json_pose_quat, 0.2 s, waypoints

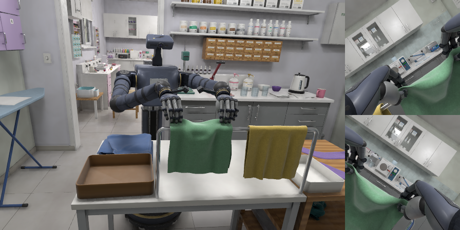R 799 -78 336, 62 3 -79, 79 -6 61, 3, tips 16 40 123, 21 58 125, 4 57 125, -12 57 121, -28 56 109. L 832 94 338, 57 -25 -79, -76 20 -61, 2, tips 15 -38 123, 21 -55 125, 4 -56 125, -12 -51 120, -28 -52 109. Base. Camera 1549 -330 614, -91 28 -31, 28 96 4
{"right": {"position": [0.799, -0.078, 0.336], "rotation": [0.211, 0.686, 0.650, 0.248], "gripper": 0.003, "thumb": [0.016, 0.040, 0.123], "index": [0.021, 0.058, 0.125], "middle": [0.004, 0.057, 0.125], "ring": [-0.012, 0.057, 0.121], "little": [-0.028, 0.056, 0.109]}, "left": {"position": [0.832, 0.094, 0.338], "rotation": [0.163, -0.563, 0.759, -0.284], "gripper": 0.002, "thumb": [0.015, -0.038, 0.123], "index": [0.021, -0.055, 0.125], "middle": [0.004, -0.056, 0.125], "ring": [-0.012, -0.051, 0.120], "little": [-0.028, -0.052, 0.109]}, "base": [0.000, 0.000, 0.000]}

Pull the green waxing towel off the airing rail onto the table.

{"right": {"position": [0.798, -0.078, 0.336], "rotation": [0.210, 0.687, 0.651, 0.246], "gripper": 0.000, "thumb": [0.016, 0.048, 0.120], "index": [0.020, 0.054, 0.123], "middle": [0.004, 0.056, 0.124], "little": [-0.027, 0.056, 0.109]}, "left": {"position": [0.832, 0.094, 0.337], "rotation": [0.168, -0.566, 0.757, -0.280], "gripper": 0.000, "thumb": [0.016, -0.046, 0.120], "index": [0.020, -0.048, 0.123], "middle": [0.004, -0.053, 0.124], "ring": [-0.012, -0.052, 0.121], "little": [-0.028, -0.053, 0.109]}, "base": [0.000, 0.000, -0.001]}
